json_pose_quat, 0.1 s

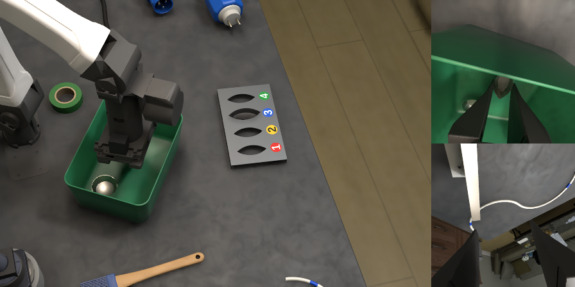R 327 -302 116, 49 0 -87, 33 92 19, 75. L 255 184 35, -5 -16 -98, 88 -48 3, 25. Camera 167 -483 1081, 18 51 -84, 95 -30 3
{"right": {"position": [0.327, -0.302, 0.116], "rotation": [0.250, 0.187, 0.949, 0.051], "gripper": 0.075}, "left": {"position": [0.255, 0.184, 0.035], "rotation": [0.057, 0.858, 0.506, -0.065], "gripper": 0.025}}

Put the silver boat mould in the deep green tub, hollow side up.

{"left": {"position": [0.255, 0.184, 0.022], "gripper": 0.023}}
